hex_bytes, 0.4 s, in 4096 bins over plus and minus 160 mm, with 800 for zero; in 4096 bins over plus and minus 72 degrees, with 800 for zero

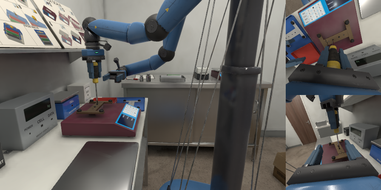R -179 152 976, -24 6 -97, -97 0 24, 70. L -230 116 844, 0 100 0, -63 0 -78, 31. Base. Camera 363, 0 25 97, 100 1 0

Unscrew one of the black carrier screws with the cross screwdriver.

8008008008008008004117F681C80A7FA7FAD9AFFF800800800
